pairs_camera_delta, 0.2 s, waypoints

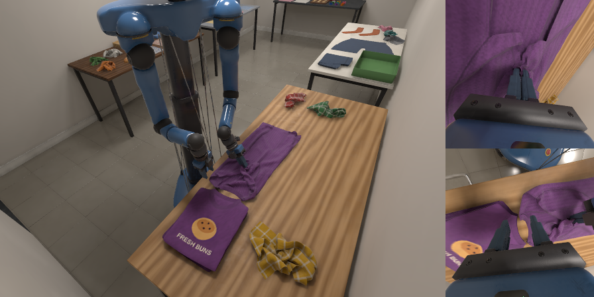R -76 119 1144, 18 67 72, 54 -68 50, 44. L 123 94 1296, 52 80 30, 70 -19 -69, 6. Base. Camera 1798, -4 -73 -68

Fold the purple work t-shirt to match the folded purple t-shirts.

R: position x=+0 y=+0 z=+0 rotation rx=+0.3 ry=+0.4 rz=-0.4 | L: position x=+0 y=-1 z=+0 rotation rx=+0.3 ry=-0.3 rz=+0.2 grip=+8 | base forward=+0 left=+0 turn_left=+0.0
